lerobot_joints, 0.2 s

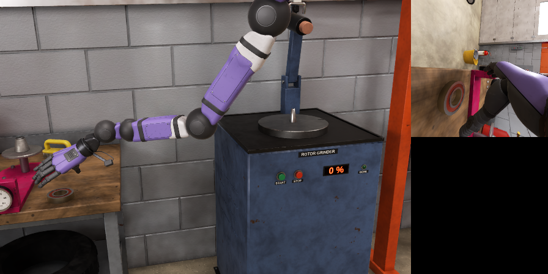R joints 29 27 63 -27 -36 -57, 645 -249 836, 45 -53 -72, 77 64 0, 93, tips 15 -27 115, 21 120 109, 4 121 112, -13 122 109, -29 116 87. Torso joints 299. Base. Camera 395 1046 1338, -19 -94 -29, -98 20 -3
{"j1.pos": 29.1, "j2.pos": 27.1, "j3.pos": 63.4, "j4.pos": -26.9, "j5.pos": -35.7, "j6.pos": -57.3, "grip.pos": 100, "thumb_x.pos": 14.9, "thumb_y.pos": -26.9, "thumb_z.pos": 114.5, "index_x.pos": 21.2, "index_y.pos": 119.7, "index_z.pos": 108.9, "middle_x.pos": 3.9, "middle_y.pos": 121.4, "middle_z.pos": 112.3, "ring_x.pos": -12.5, "ring_y.pos": 122.0, "ring_z.pos": 109.1, "little_x.pos": -29.2, "little_y.pos": 116.1, "little_z.pos": 86.7, "t1.pos": 299.4, "forward.pos": 0.0, "left.pos": 0.0, "turn_left.pos": 0.0}

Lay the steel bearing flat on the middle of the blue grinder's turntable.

{"j1.pos": 29.2, "j2.pos": 27.0, "j3.pos": 64.8, "j4.pos": -27.4, "j5.pos": -36.8, "j6.pos": -56.6, "grip.pos": 100, "thumb_x.pos": 14.9, "thumb_y.pos": -27.0, "thumb_z.pos": 114.5, "index_x.pos": 21.2, "index_y.pos": 119.9, "index_z.pos": 109.2, "middle_x.pos": 3.8, "middle_y.pos": 120.9, "middle_z.pos": 111.9, "ring_x.pos": -12.6, "ring_y.pos": 121.9, "ring_z.pos": 109.1, "little_x.pos": -29.2, "little_y.pos": 116.3, "little_z.pos": 87.0, "t1.pos": 283.6, "forward.pos": 0.0, "left.pos": -0.2, "turn_left.pos": 0.0}
